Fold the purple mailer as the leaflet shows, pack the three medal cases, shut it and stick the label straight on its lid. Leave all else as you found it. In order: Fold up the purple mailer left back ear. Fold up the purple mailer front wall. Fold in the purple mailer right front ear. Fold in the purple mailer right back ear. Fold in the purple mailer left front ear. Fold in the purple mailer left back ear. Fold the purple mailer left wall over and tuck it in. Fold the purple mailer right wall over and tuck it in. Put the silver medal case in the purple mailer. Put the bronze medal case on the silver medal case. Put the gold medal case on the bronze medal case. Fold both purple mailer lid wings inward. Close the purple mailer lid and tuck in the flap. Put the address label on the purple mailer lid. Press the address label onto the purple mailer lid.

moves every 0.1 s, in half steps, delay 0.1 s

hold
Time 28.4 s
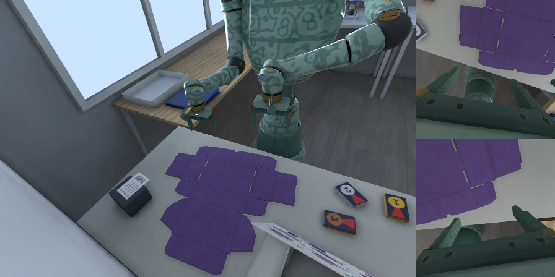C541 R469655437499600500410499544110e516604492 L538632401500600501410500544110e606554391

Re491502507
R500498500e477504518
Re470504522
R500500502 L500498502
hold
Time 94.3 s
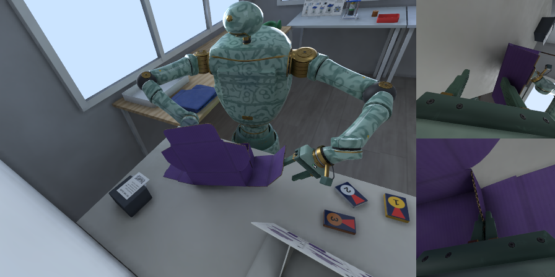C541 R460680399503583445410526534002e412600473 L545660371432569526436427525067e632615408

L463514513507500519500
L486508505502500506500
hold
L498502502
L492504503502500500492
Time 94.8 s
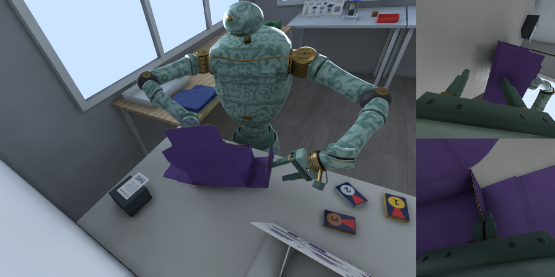C541 R460680399502584445410525535002e412599472 L539662373424558529446419521068e631620408

L459512515503502510500
R502510500502500500500 L430518525507502517500
R502510500505500512500e520488475 L444510522505500510500
R504512500510500525500 L467498514500500502496
R504512500514500533500 L471502510495500488500
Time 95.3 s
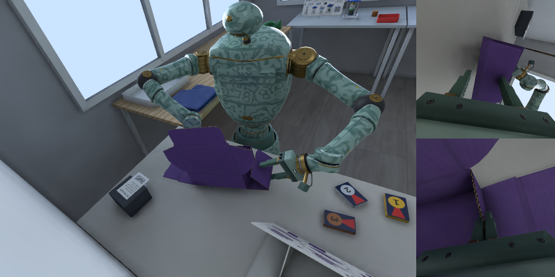C541 R460679399496585447408517535003e414598470 L528664377420550531453414518056e627625407

R502512502516502533500 L461508515490500473496
R502514502514500527500 L459504515486500465500
R500512502509500515500 L465496512487500463497
R498512502506502506500 L469494510486500465500
L473498510486500465500
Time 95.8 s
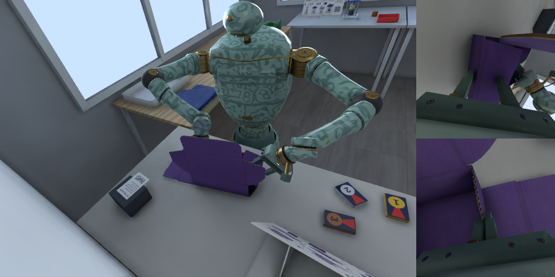C541 R461679399481586453406498535003e423593461 L519664381437573525432432527050e619618401

R498512502504502502500 L475502508487500463500
R498512504502502498500 L477504508488500465500
L488502505491500479500
R498512502502500500500
L500500500
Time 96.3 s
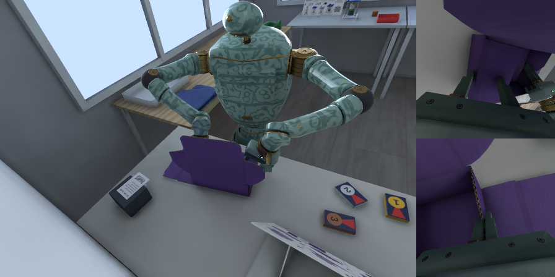C541 R461679399481586453407500536002e423593461 L514665383459590516417456533050e606609396

hold
L498502500
hold
L496504500498500496500
L494510502497500488500e476484494
L490514503495498484500
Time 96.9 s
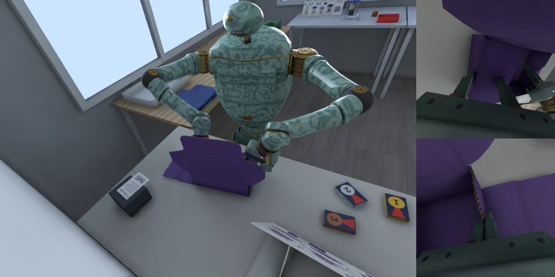C541 R461679399482586453407500536002e423593462 L514665383459590515416457533050e605608396

L490514505493498481500
L492516503492500477496
L494522502490500471500
L496524502488500467493
L498524502488500465500
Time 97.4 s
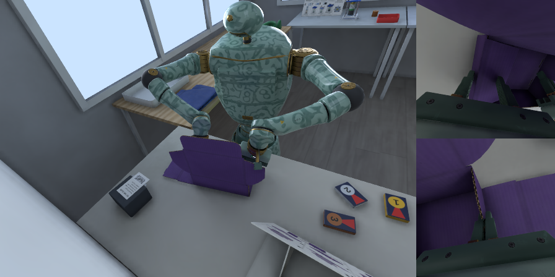C541 R461679399482586453407500536002e422593462 L513669383480598508409478535047e594602394

L500522502488500465500
L504520500488500465500
L506516496488500465504
L506510496488500465500
L508506497490500471487
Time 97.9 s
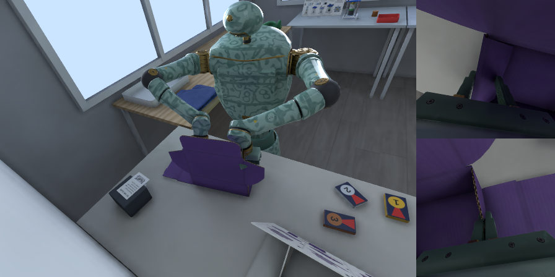C541 R460679399482586453407500536002e422593462 L514673383514599495408515535045e575597395

L512504495493500483500
L512506495497500492490
L512510497499500492490
L514510495498500494490
L514512495498500496490
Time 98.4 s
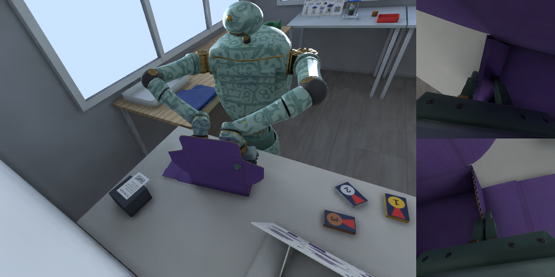C541 R460679399482586453407500536002e422593462 L516673382529595489411530534034e568595397

hold
L510512495498500494490
L510512495499500492490
L510512497499500492490
L510514497498500494490
